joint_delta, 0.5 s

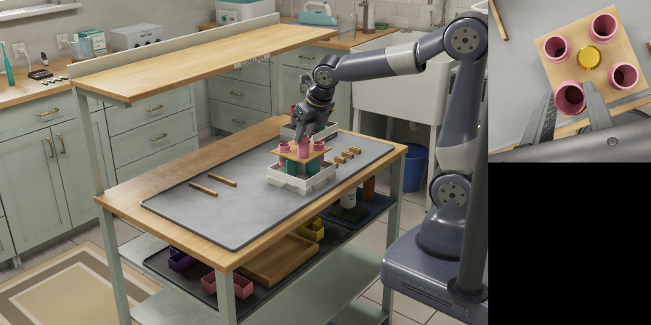R joints -17 7 96 -12 54 26, 475 66 181, 41 -4 -91, -8 -100 0, 32. Torso joints 367. Base. Camera -414 1158 761, 65 -63 -42, -71 -70 -5

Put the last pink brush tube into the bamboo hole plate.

R502524545489432518494 B500500500
